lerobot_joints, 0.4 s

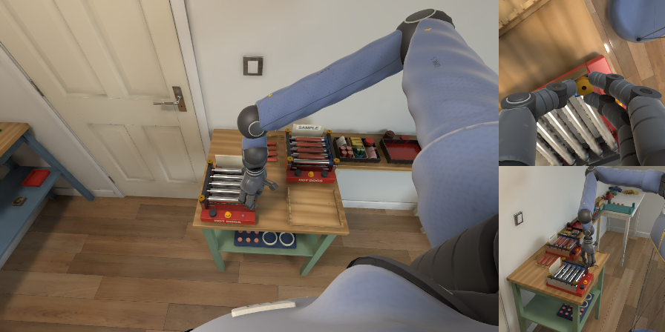R joints 90 41 -119 125 -66 -16 45, 548 -192 119, -1 0 -100, -57 82 0, 11, tips 0 -18 175, 15 18 177, -15 13 177. Torso joints 885. Base. Head -19 51. Camera 129 -31 875, 59 -20 -78, -33 -94 0
{"j1.pos": 90.2, "j2.pos": 40.9, "j3.pos": -118.6, "j4.pos": 124.8, "j5.pos": -66.1, "j6.pos": -15.7, "j7.pos": 45.4, "grip.pos": 7, "thumb_x.pos": 0.0, "thumb_y.pos": -17.8, "thumb_z.pos": 175.5, "index_x.pos": 15.2, "index_y.pos": 17.6, "index_z.pos": 177.4, "middle_x.pos": -15.2, "middle_y.pos": 12.9, "middle_z.pos": 177.2, "t1.pos": 885.0, "forward.pos": 0.0, "left.pos": 0.0, "turn_left.pos": 0.0, "pan.pos": -19.1, "tilt.pos": 50.8}

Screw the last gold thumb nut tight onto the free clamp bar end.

{"j1.pos": 89.4, "j2.pos": 41.4, "j3.pos": -117.3, "j4.pos": 125.2, "j5.pos": -67.5, "j6.pos": -16.4, "j7.pos": 70.8, "grip.pos": 0, "thumb_x.pos": 0.0, "thumb_y.pos": 6.9, "thumb_z.pos": 163.0, "index_x.pos": 15.2, "index_y.pos": -1.1, "index_z.pos": 169.5, "middle_x.pos": -15.2, "middle_y.pos": -3.4, "middle_z.pos": 170.2, "t1.pos": 883.8, "forward.pos": 0.0, "left.pos": 0.1, "turn_left.pos": 0.0, "pan.pos": -19.1, "tilt.pos": 50.8}
